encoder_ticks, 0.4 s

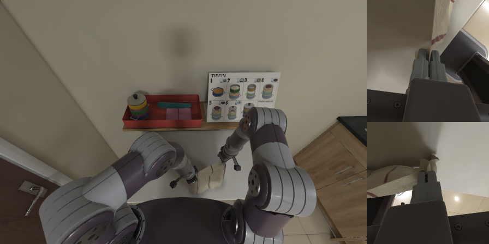R joints 9 18 54 93 -3 8 -31, 394 -244 252, 11 -2 -99, 42 -91 7, 2. L joints -45 2 78 85 -30 0 9, 299 -48 251, 20 -20 -96, -89 -44 -9, 6. Torso joints 889. Base. Head 0 48. Camera 19 -1 1013, 67 0 -74, 0 -100 0
2151,2255,2666,3107,2014,2136,1695,2,1541,2066,2931,3015,1712,2043,2155,6,889,0,0,2048,2047,2594

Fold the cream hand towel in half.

2095,2337,2683,2985,1966,2095,1800,0,1639,2156,2944,2902,1668,2049,2101,0,889,0,0,2048,2047,2594
